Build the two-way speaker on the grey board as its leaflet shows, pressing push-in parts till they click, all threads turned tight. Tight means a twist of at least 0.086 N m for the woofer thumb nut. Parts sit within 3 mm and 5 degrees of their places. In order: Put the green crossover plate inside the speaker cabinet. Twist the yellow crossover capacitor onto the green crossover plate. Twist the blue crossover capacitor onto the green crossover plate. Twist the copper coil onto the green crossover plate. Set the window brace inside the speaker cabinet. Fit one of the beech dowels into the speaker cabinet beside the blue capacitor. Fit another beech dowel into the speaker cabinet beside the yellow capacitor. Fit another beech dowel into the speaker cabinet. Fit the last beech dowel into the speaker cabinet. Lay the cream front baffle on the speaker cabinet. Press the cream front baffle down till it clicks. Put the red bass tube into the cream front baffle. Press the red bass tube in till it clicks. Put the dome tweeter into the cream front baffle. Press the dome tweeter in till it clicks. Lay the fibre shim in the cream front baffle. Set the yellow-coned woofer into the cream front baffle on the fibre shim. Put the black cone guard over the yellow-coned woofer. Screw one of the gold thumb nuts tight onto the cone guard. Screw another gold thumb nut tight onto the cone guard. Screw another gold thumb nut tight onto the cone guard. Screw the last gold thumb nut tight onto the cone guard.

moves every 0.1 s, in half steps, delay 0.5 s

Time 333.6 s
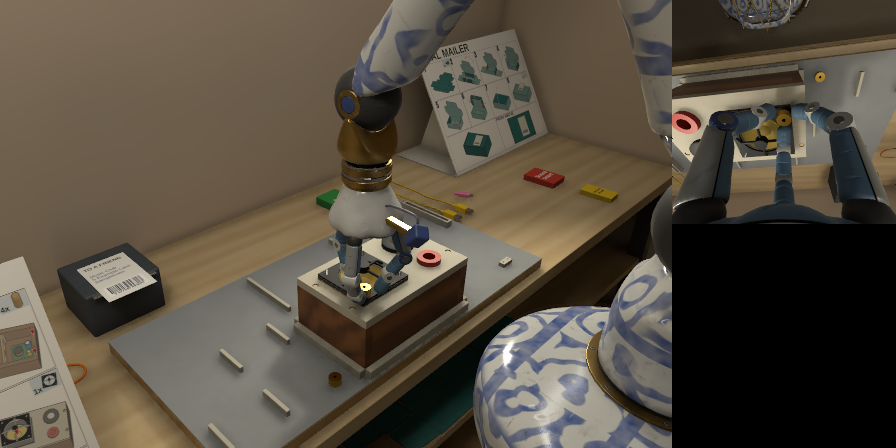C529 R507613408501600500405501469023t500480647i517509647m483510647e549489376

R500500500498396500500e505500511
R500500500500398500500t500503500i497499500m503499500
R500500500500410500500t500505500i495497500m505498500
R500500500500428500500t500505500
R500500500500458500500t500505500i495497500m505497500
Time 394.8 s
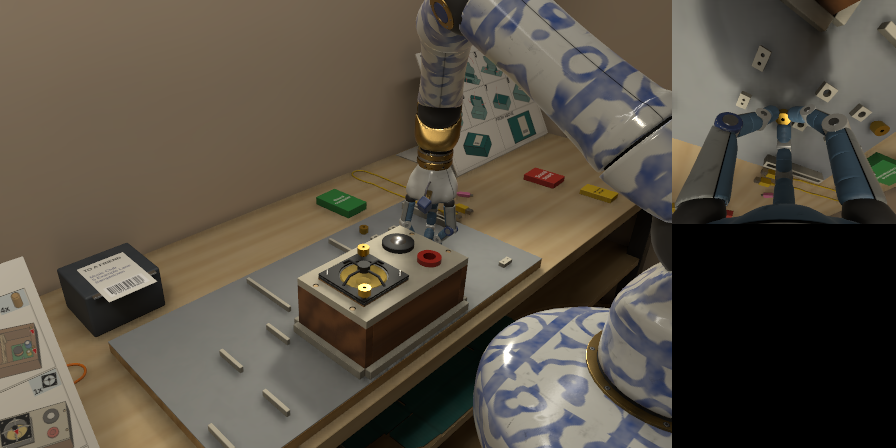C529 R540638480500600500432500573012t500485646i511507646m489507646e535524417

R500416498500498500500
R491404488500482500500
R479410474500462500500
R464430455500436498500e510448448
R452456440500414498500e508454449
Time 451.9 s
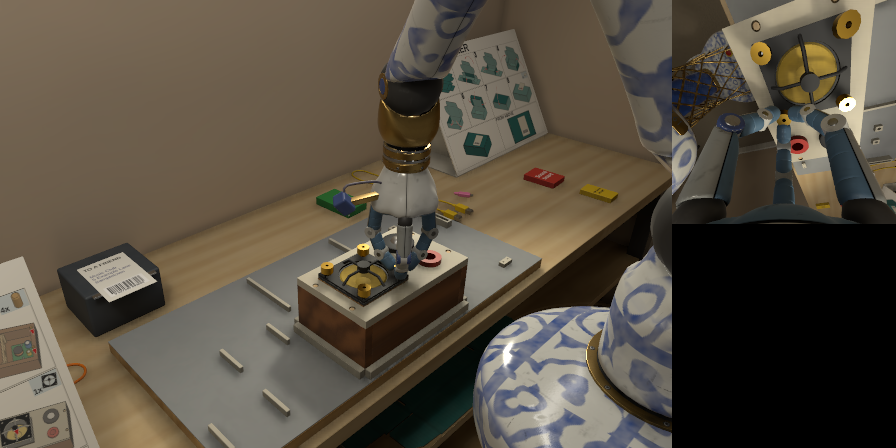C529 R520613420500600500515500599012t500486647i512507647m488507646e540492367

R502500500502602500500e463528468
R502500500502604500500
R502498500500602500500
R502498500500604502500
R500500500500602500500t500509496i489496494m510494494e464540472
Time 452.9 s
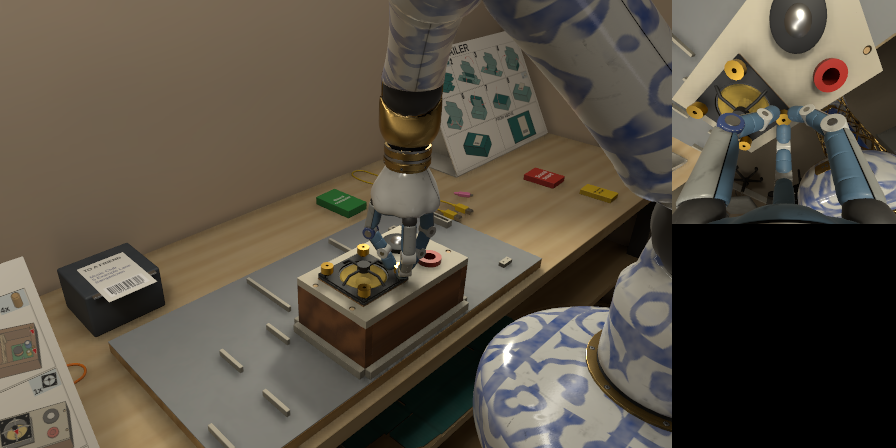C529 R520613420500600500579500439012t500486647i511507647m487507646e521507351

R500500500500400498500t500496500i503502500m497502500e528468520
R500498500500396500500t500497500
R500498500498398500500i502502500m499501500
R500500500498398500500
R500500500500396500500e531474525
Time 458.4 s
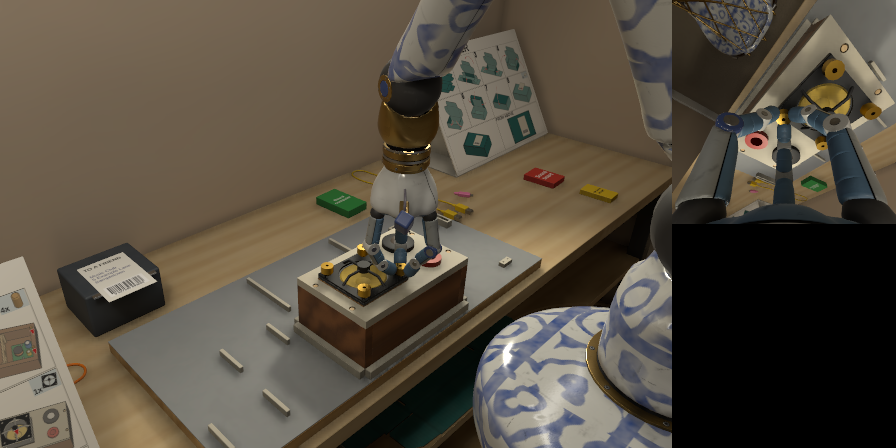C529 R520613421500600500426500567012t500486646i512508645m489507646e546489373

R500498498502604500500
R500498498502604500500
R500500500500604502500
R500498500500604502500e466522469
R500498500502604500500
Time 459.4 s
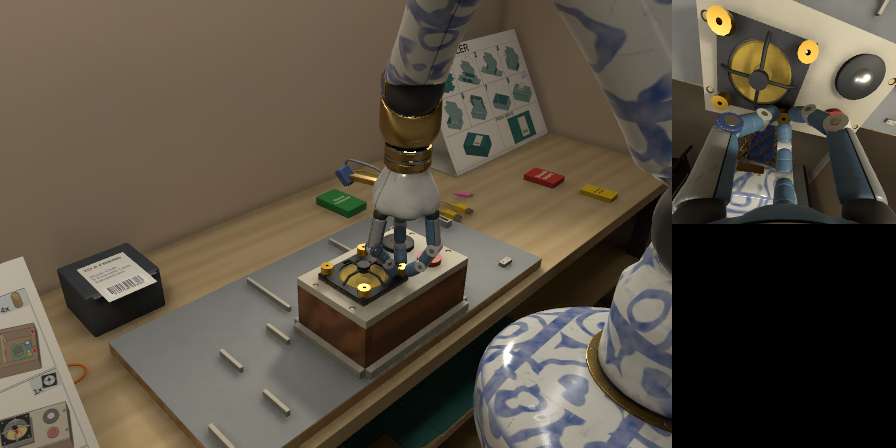C529 R520613420500600500595500532012t500486646i512508646m489507646e530498358

R500498502502590500500t500503499i497498499m503498499
R502498501502570500500t500499500i501500500m499500500
R502500501500512500500t500499500i501500500
R502500501500454498500t500498499i502501499m499500499
R500500500500418498500t500498499m499501499
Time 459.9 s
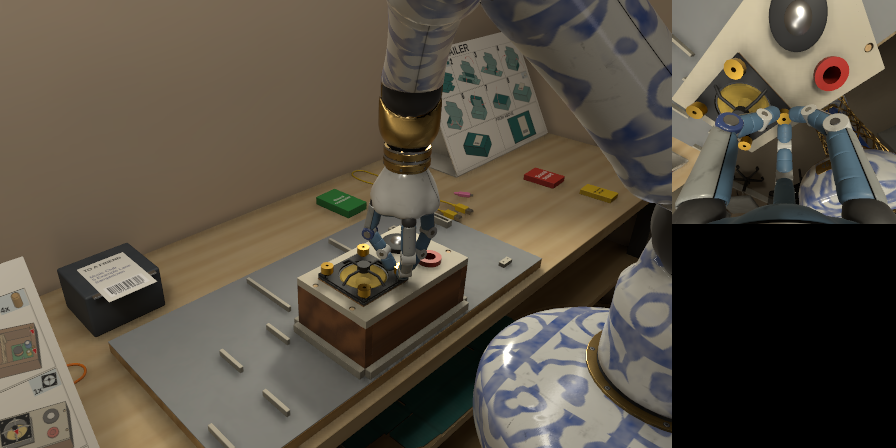C529 R520613420500600500580500439012t500486646i512508646m489507646e521507351

R500500500498402500500t500498500i502501500m499501499
R502498500498398500500
R502498500500396498500e532470523
R500500498500396498500m499501500
R498500500498394500500t500499500i501500500m498501500
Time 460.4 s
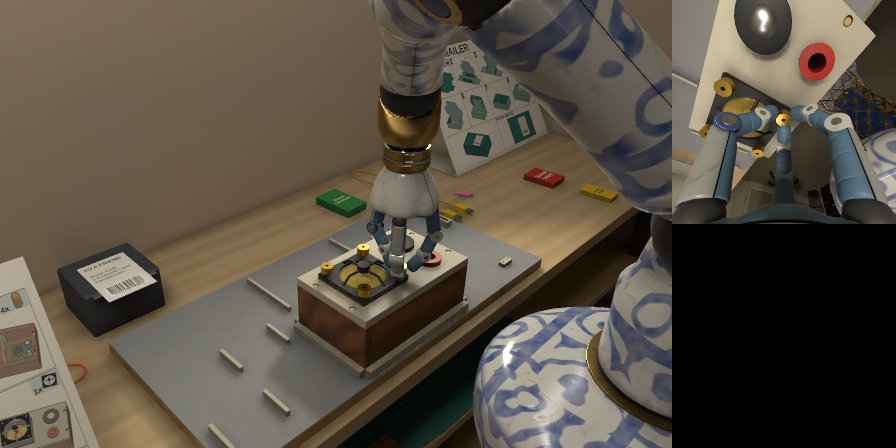C529 R520613420501600501577500436017t500484646i514509646m486508647e519508350

R500500502498398500500
R500500500500398500500i501500500
R500500498500396500500e529482524
R500498500500398500500i501500500
R500500500498396500500
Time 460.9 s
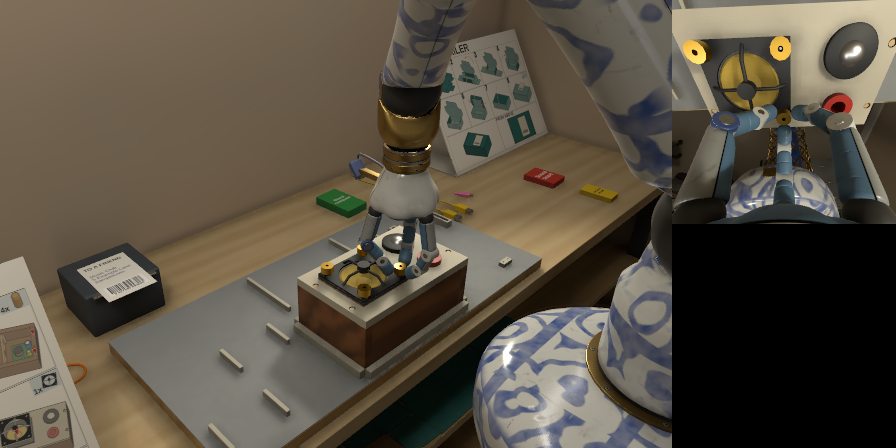C529 R520613420501600500596499529020t500482646i515510646m485509646e529499357

R502500500498396499500
R500498500500398498500m500500501
R500498500500398500500
R500500500498398500500e519492518
R500500500498396500500
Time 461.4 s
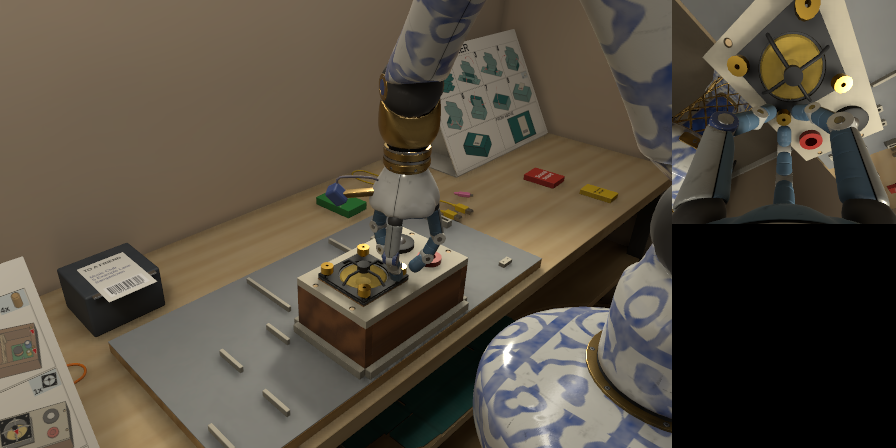C529 R520613420500600500519500598022t500481646i516510646m483510646e539492366

R500500498500396500500
R500500500500398500500
R500500500500396500500
R500500500500396498500
R500498500500396498500
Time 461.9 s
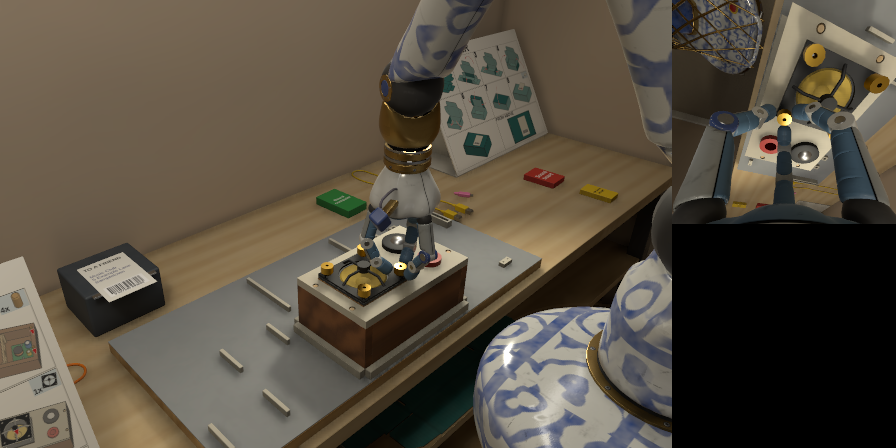C529 R520613420500600500436500577023t500481646i517510646m483510647e544490371

R500498500498398500500e511498512
R500500500498398500500
R500500500500396500500
R500500500500396500500
R500500500500398500500
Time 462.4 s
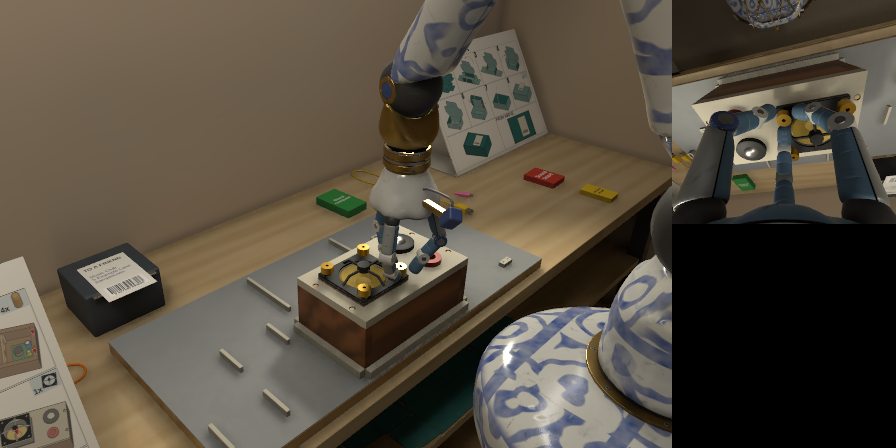C529 R520613420501600500401501488022t500481646i517510646m483510647e550489376

R500500500500396500500
R500500500500398500500t500502501i499499501m503498500
R500500500500408500500t500504501i497498501m505497500
R500498500500428500500t500505500i496498500e505500503
R500498500500458500500t500506500i495497500m505497500
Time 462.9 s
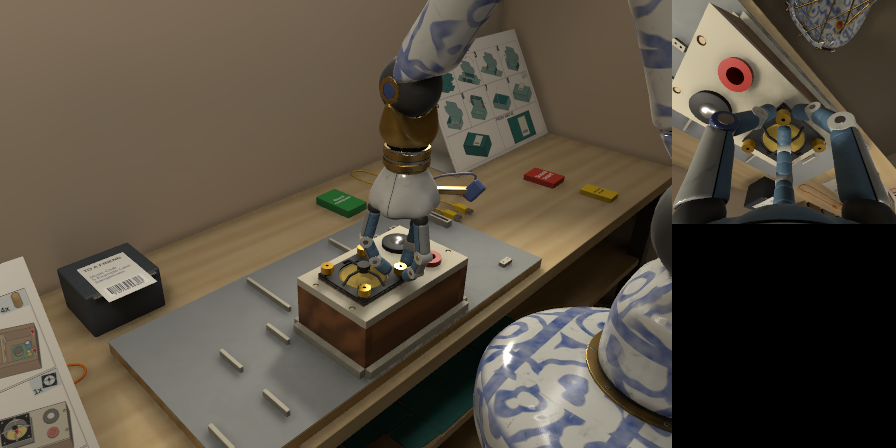C529 R520613420500600500455500411022t500481646i517510646m483510647e553488380

Rt500501499i495497499m501499499
Rt500503498i497498498m504498498
Rt500507496i492495495m509495495
R500500500500506500500t500510496i490494494m511494494
R500500500500530500500
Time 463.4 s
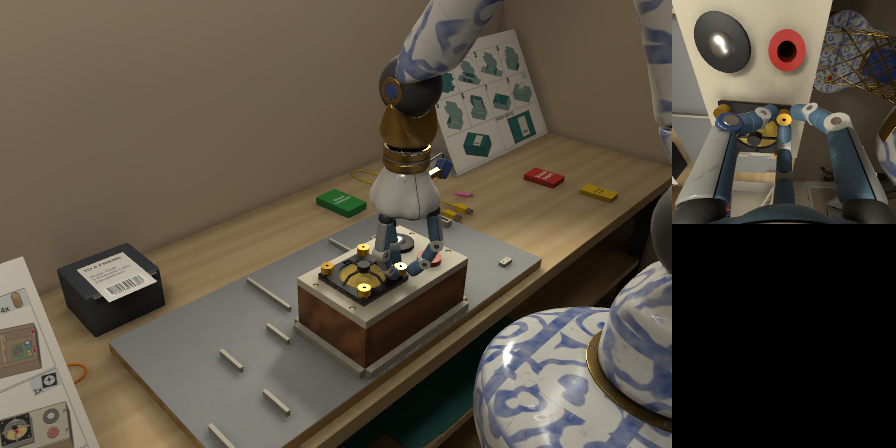C529 R520613420500600500534500406016t500484647i514508647m487508647e556488383

R502498500500560500500t500509496
R502498500500584500500
R502500500500596500500t500510495i489494493m512494493
R502500500500604500500t500511495i487493493m513493493
R501498498500604500500t500512494i487492492m514493492
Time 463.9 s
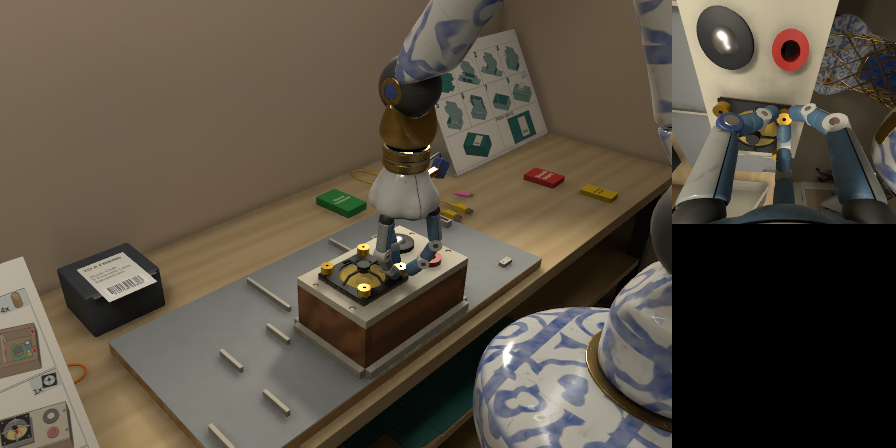C529 R520613420500600500528500404012t500486647i513507646m488507646e556488382

R501498498500604500500i487492493
R501500498500604500500e483502481
R501498498500604500500
R501498498500604500500
R501500498500604500500
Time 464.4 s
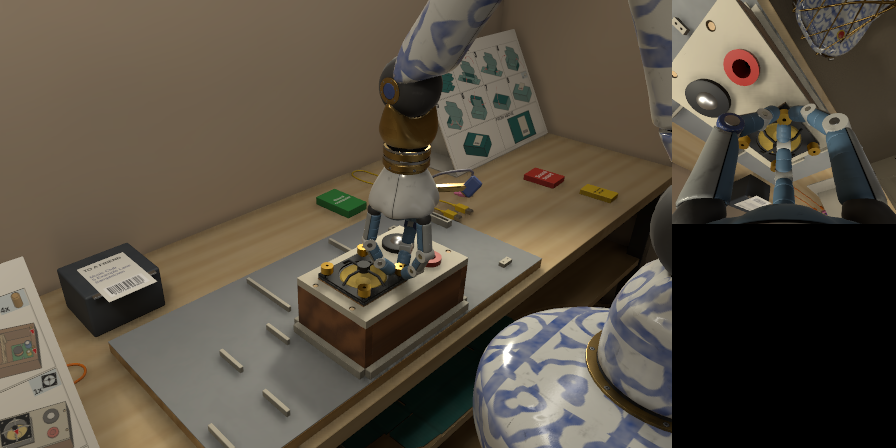C529 R520613421500600500442500419012t500486647i512507646m488506646e553488380

R500498498500604500500
R500498498500604500500
R500498498500604500500e478504479
R500498498500604500500
R500498498502604500500
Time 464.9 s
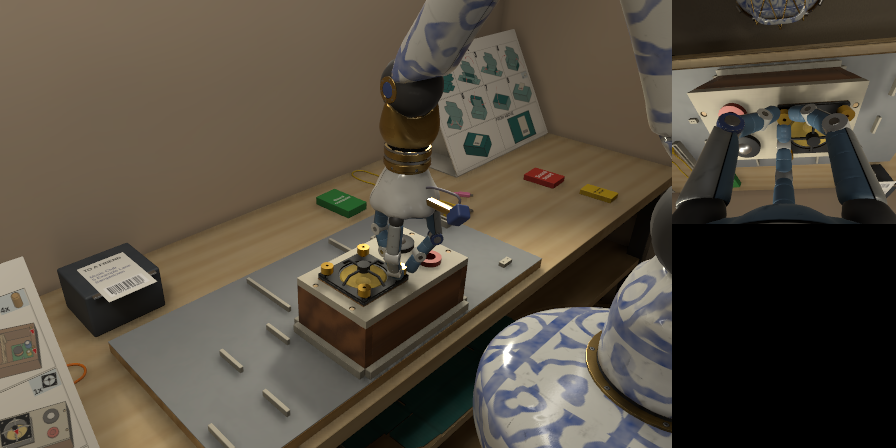C529 R520613421500600500400500494012t500486646i512507646m488507646e550489376

R500498500502602500500
R500500500500602502500
R500498500500604502500e475512475
R500498500500606500500
R498498500502604500500
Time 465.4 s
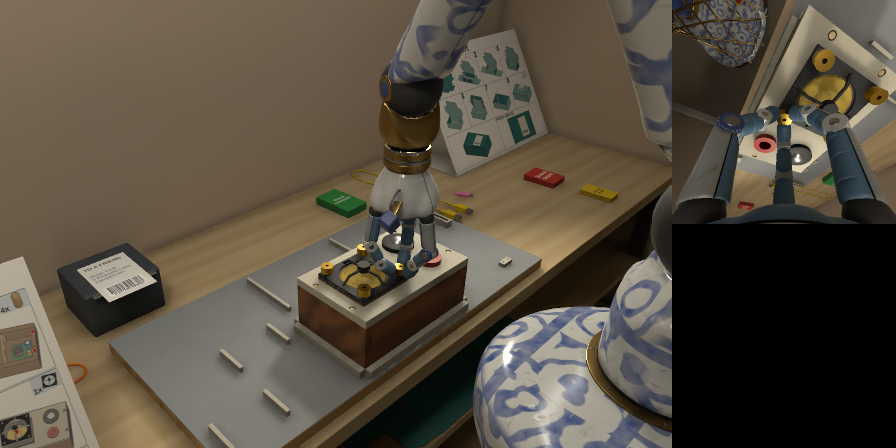C529 R521613420501600500449500586012t500486646i513507646m488507646e544490371

R500498500502606500500
R500500500502604500500
R500498502500602500500
R500498502500604502500e464526470
R500498502502604501500
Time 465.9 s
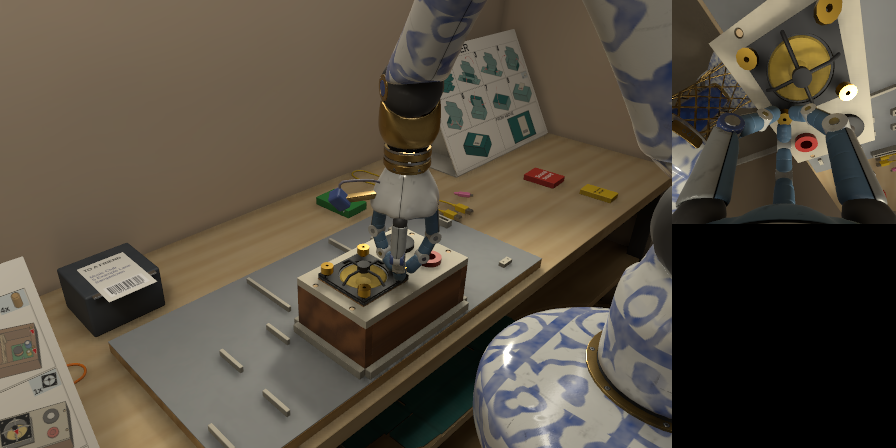C529 R520613420501600500543500590012t500486646i513507647m489507646e537494364

R500498502502604500500
R502498501500604500500
R502498501500604500500
R502498501502602500500t500508496i490493494m511495494
R502498501502592500500t500503499i496498498m504498498
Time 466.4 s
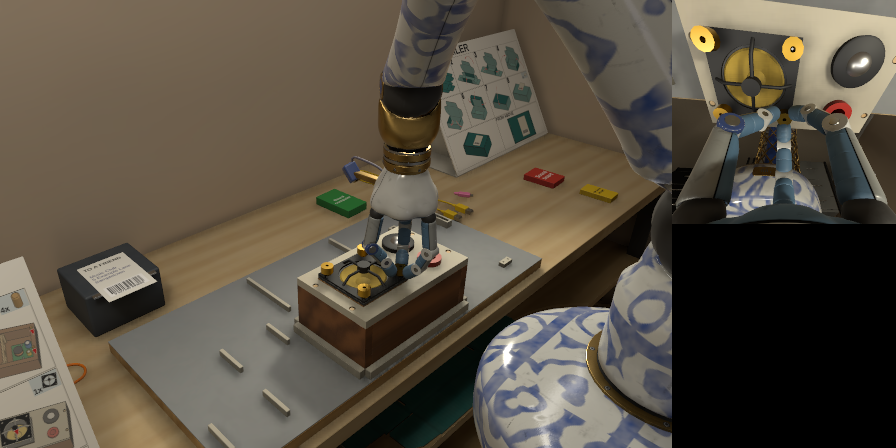C529 R520613420500600500597500523012t500486646i513507647m489507646e530498358

R502498501500570500500t500499500i501500500m499500500
R502500501500512500500t500499500i501501500m499500500e493508498
R502500501500454500500t500498500i502501500m499500500
R502500500500418498500t500498500i502501500m499501500
R502500500500402498500t500497500i503502500m498502499
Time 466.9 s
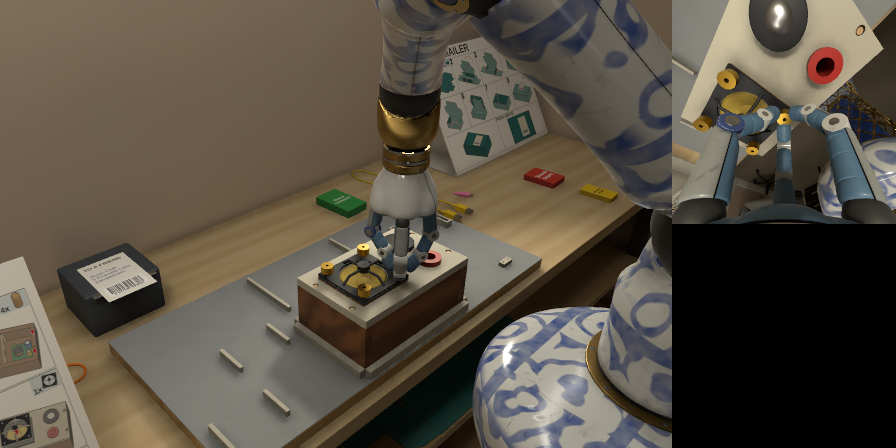C529 R520613420500600500568500427013t500486647i513507647m488507647e519509350

R502500500498396500500i502501500
R502498500498396500500e533470525
R500498500500396500500
R500500500500396500500
R500500500500398498500
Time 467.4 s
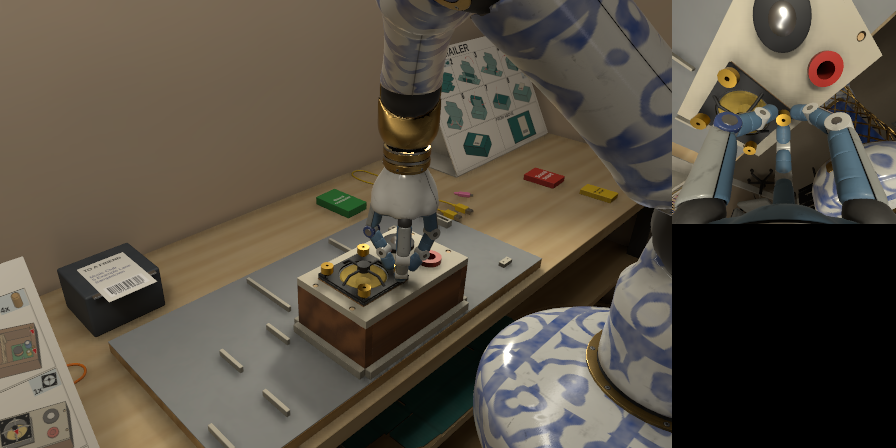C529 R520613420501600500588500452018t500483647i515509647m485508647e521507351

R500500500500396498500
R500498500500396500500
R502498500498396500500
R500500500498398500500e525486525
R500500500500396500500
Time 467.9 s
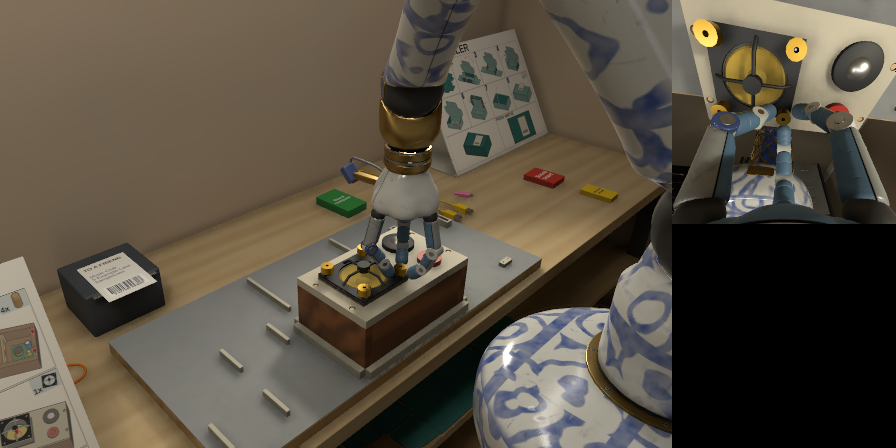C529 R521613420500600500588500547022t500481647i517510647m484509646e530498358

R500500500500396500500
R500500500500396498500
R500500500500396498500
R500498498498396500500
R502498500498396500500e516494517
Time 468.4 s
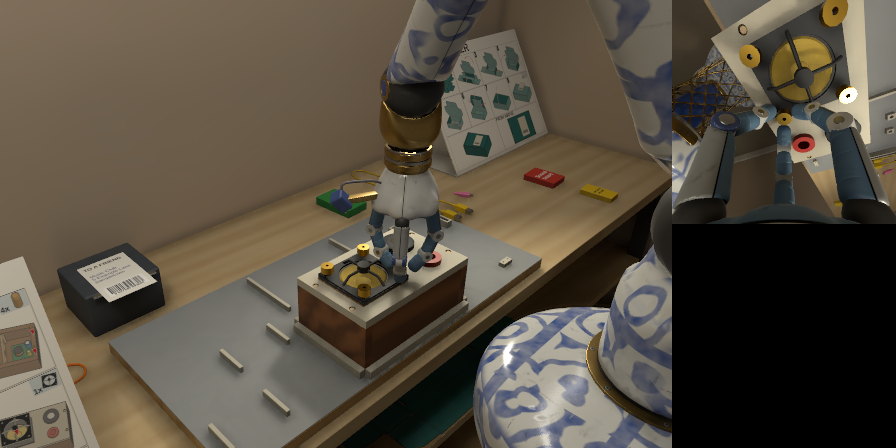C529 R521613420500600500510500600022t500481647i517510647m484509646e539492366

R500500500500398500500
R498500499500396500500
R500500500500396498500
R502500501500398498500
R500500500500398500500
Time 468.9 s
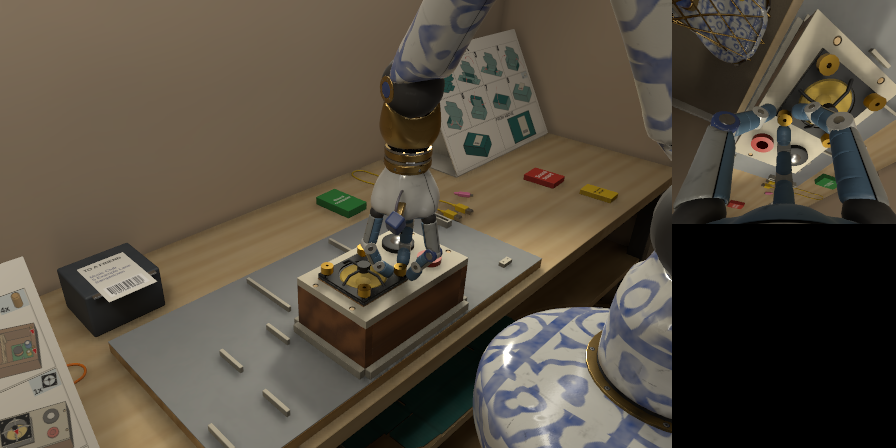C529 R521613420500600500416500554022t500481647i517510647m484509646e547489373

R500500500498398500500
R500500500498396500500
R500500500500396500500e510498508
R500498500500396500500
R500498498500396500500
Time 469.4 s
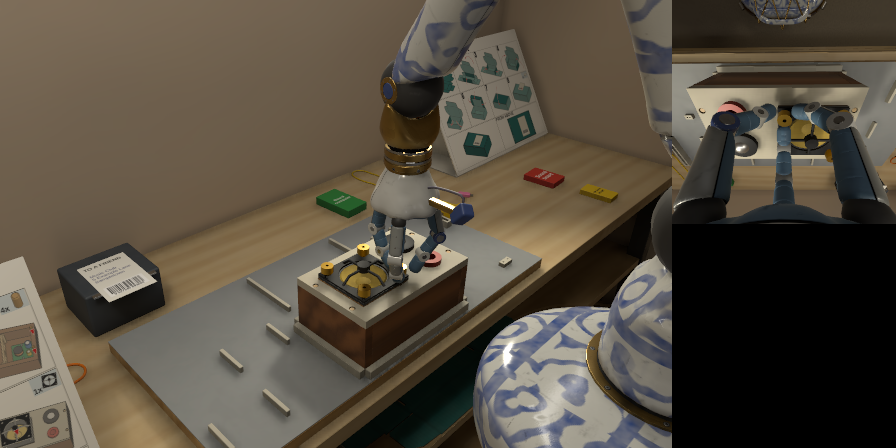C529 R521613420500600500405500469022t500481647i517510647m484509646e550488377

R500500500500398500500t500504500i497498500m502499501
R500500500500410500500t500506500i495497500m504498501
R500500500500426500500t500506500m504498500
R500500500500458500500t500501499i495497499m506497499
Rt500502499i499499499m502499499
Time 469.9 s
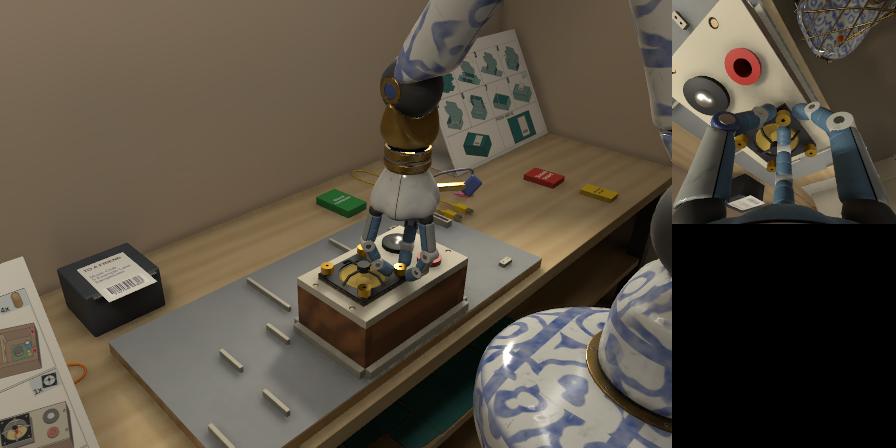C529 R521613420500600500474500403022t500481647i517510647m484509646e554488380

Rt500507497i494496497m507496497
Rt500512495i489494494m511494494
R500498500500504500500t500515493i484491491m516491491
R500498498500530500500t500515493i484491490m516490490
R500498498500560500500i484490490
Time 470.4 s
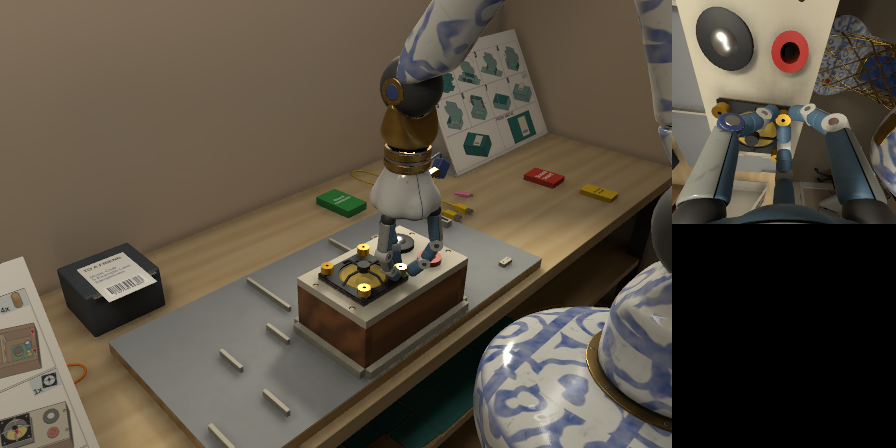C529 R521613421501600500537500407015t500484647i513507647m487508647e556488383

R500498500500584500500
R500498500500598500500e486500483
R500498500500604500500
R500498500500604500500
R500498500502602500500
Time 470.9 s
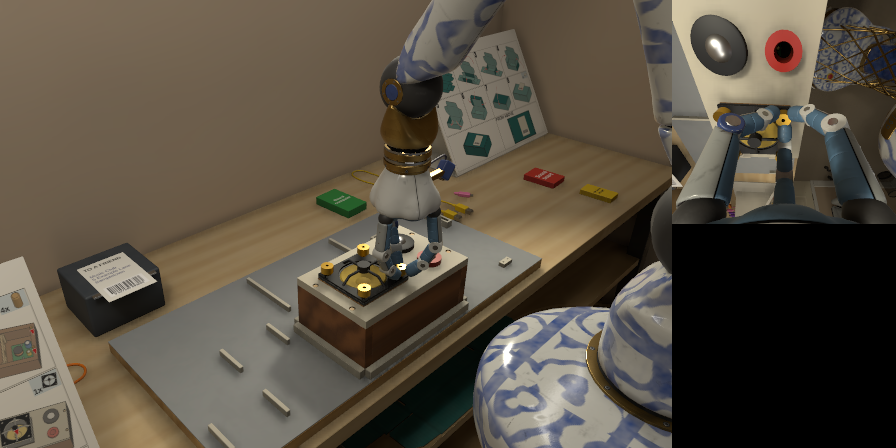C529 R521613420501600500515500401012t500486647i512507646m489508647e556488382

R502498500502604500500m514488490
R502498500500604500500
R502498500500604500500
R502498500500604500500e481504482
R502498500500604500500
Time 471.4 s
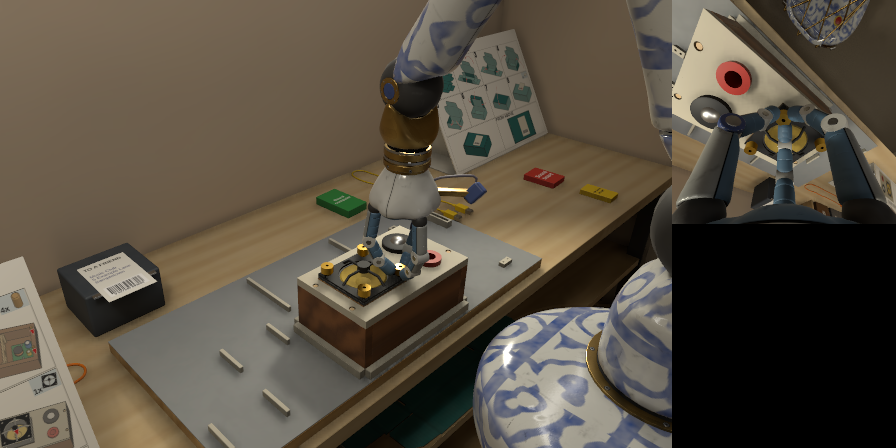C529 R520613420500600500427500432011t500486647i512507646m489508647e552488379

R502498501502602500500
R502498501502604500500
R502498500500604502500
R502498500500604502500
R502498501500602500500m514486490e473510476
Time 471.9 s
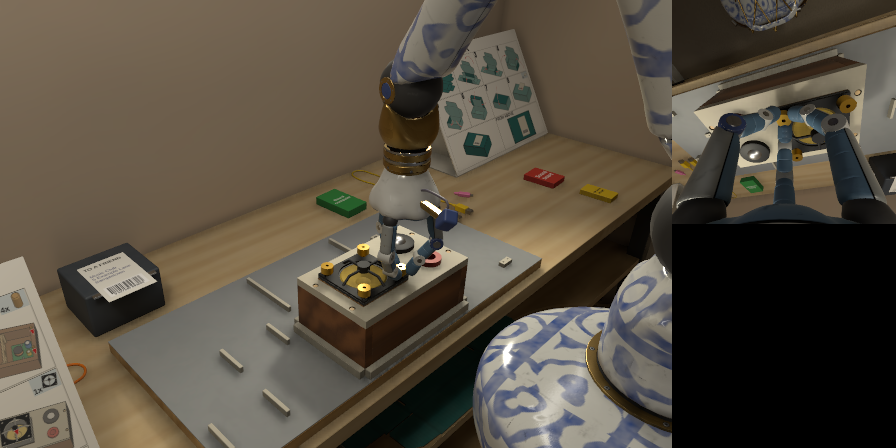C529 R520613420500600500403500524012t500487647i512507646m488508647e548489374

R502498500502604500500
R502498500502604500500
R502498500500604500500
R502498500500602500500
R502498500500602500500
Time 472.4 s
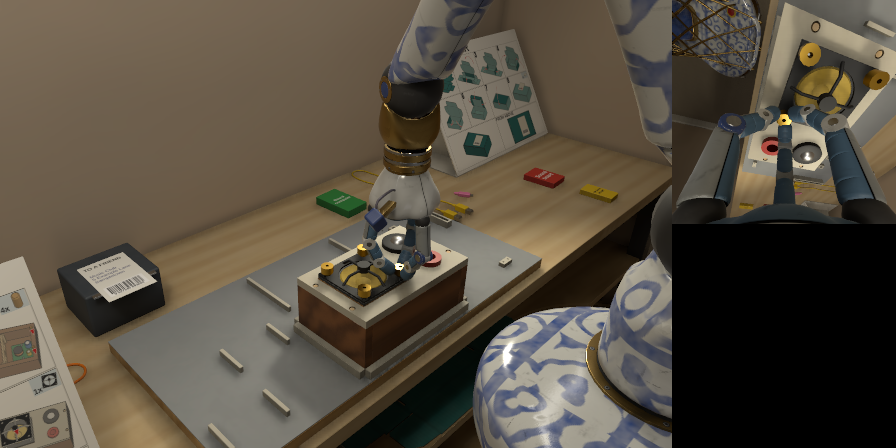C529 R520613420500600500467500594011t500487647i512507647m489508646e542491369

R502498500502604500500i482492490m511485491e468520471
R502498500502606500500
R500498500502604500500i481495490m509484491
R500498502502604500500e464530470
R503500503502604501500t501515492i478497489m511488492
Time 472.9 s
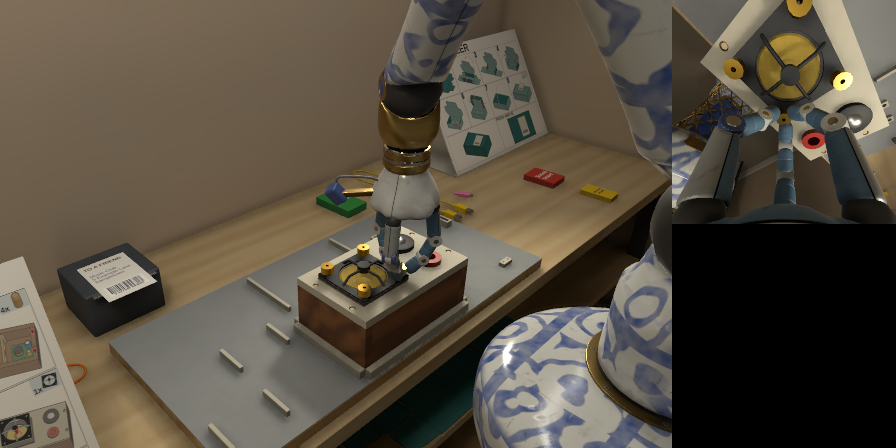C529 R521613420501600500560500580012t500486647i513505647m490509646e535494363

R502500501500604502500t501515492i480500490m512486491
R502498501500604500500t501514492i480503491m511483490e463538474
R504498501500600500500
R504500499502572500500t501514493i479505491m510480490
R506500499500542500500t501513494i478507491
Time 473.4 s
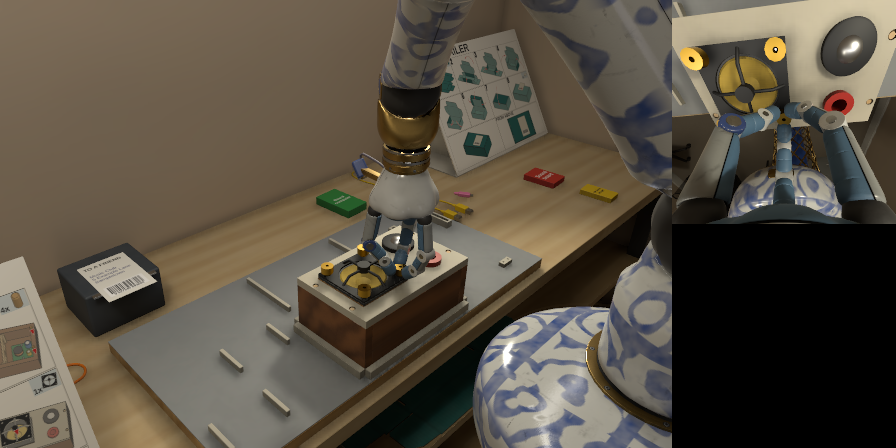C529 R520613420500600500600500493011t500486647i513500646m489508646e526501355

R506498499500528498500t501511494m514485490
R505498495500524498500t501510495i479506491m517494491
R502498491500522500500t500508496i485495492m513505496
R501498489498520500500
R502500491498514499500
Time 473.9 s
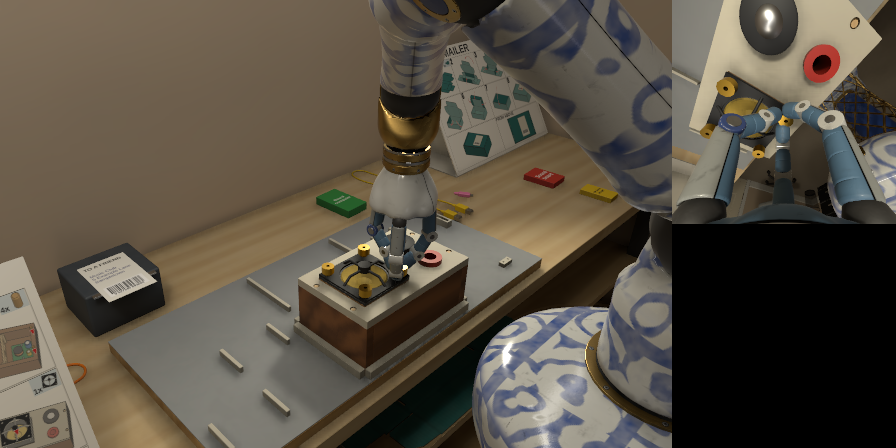C529 R520613421500600500569501427008t500490645i512500645m486499645e519509350

R504500491t500509495m514504495
Rt500510495
hold
hold
R501498498500500500500i484498491m516503494
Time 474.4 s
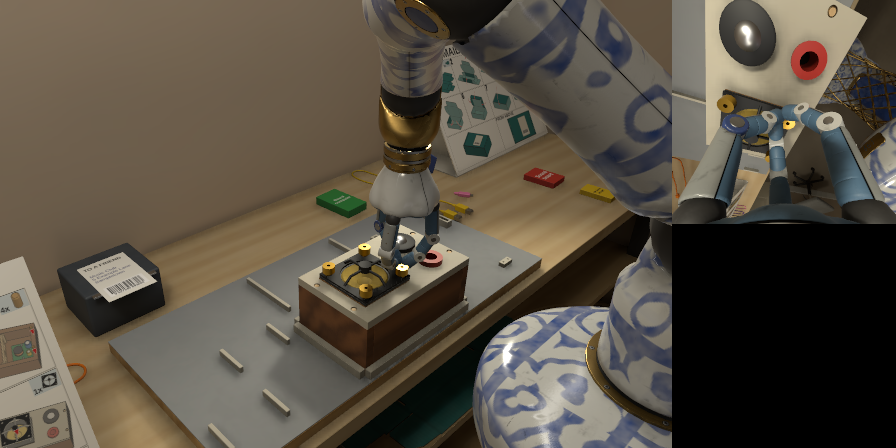C529 R520613422500600501554501416004t500492645i510499645m491494642e518511350

hold
hold
hold
R500498498500500500500
hold
R501500498
